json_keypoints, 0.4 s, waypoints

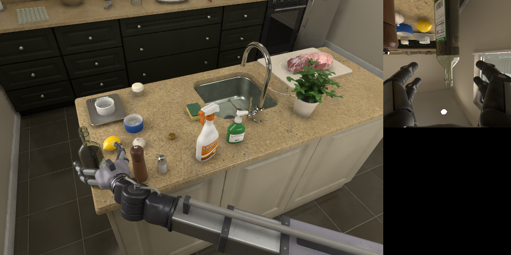R 123 878 223, 48 83 -26, -86 50 0, 113, tips 18 -65 146, 18 65 147, -18 65 147, -18 -65 147. Camera -275 436 856, 69 25 -68, 36 -93 3
{"arm": {"points": [65.2, 778.2, 254.6, 181.1, 844.8, 223.0, 65.8, 911.9, 223.4], "thumb": [18.4, -64.7, 146.3], "index": [18.4, 64.7, 146.5], "middle": [-18.4, 64.7, 146.5], "ring": [-18.4, -64.7, 146.5]}}

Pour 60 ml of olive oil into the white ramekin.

{"arm": {"points": [65.1, 778.0, 205.6, 180.9, 844.7, 174.3, 65.7, 911.8, 174.7], "thumb": [18.4, -64.8, 146.3], "index": [18.4, 65.0, 146.5], "middle": [-18.4, 65.0, 146.5], "ring": [-18.4, -65.0, 146.4]}}
